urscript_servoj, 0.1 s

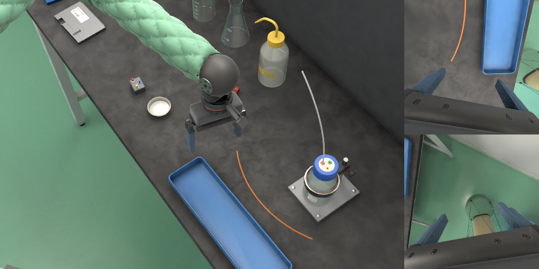R joints 109 29 -82 120 113 -96 94, 543 26 1190, 0 0 -100, 0 -100 0, 110. L joints 95 82 -102 104 97 -80 -26, 660 598 898, 0 -14 -99, -73 -68 10, 110. Torso joints 618. Camera 901 -40 2007, -21 49 -85, 94 34 -4
servoj([1.9093, 0.5098, -1.4288, 2.1028, 1.9774, -1.6762, 1.6370]) # right
rq_move(0) # right
servoj([1.6627, 1.4379, -1.7776, 1.8193, 1.6844, -1.4013, -0.4515]) # left
rq_move(0) # left
set_torso([0.618])

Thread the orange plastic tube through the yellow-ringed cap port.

servoj([1.9144, 0.5093, -1.4304, 2.1011, 1.9816, -1.6749, 1.6354]) # right
servoj([1.7681, 1.3959, -1.8886, 1.8000, 1.6699, -1.4033, -0.4868]) # left
set_torso([0.615])
